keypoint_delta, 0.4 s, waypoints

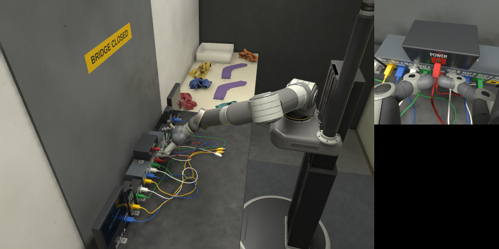R -161 924 1099, -76 65 3, 9 7 99, 5, tips 0 -17 159, 30 126 156, 0 12 161, -30 125 156. Camera 1047, -2 58 82, 100 3 0

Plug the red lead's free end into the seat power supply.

R496500500501501506500500495t500510494i500500500m500485491r500500500
